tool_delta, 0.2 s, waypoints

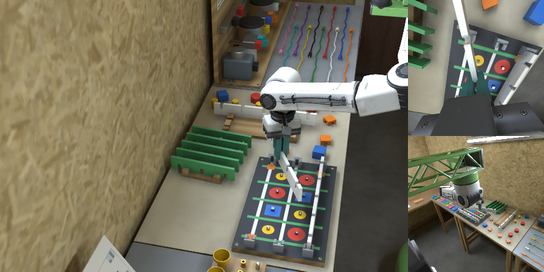R 175 974 1251, -1 100 -3, 98 1 19, 9. Base. Camera 1081, -3 59 81, 100 4 0

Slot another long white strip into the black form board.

R458497503500500519491 B500500500
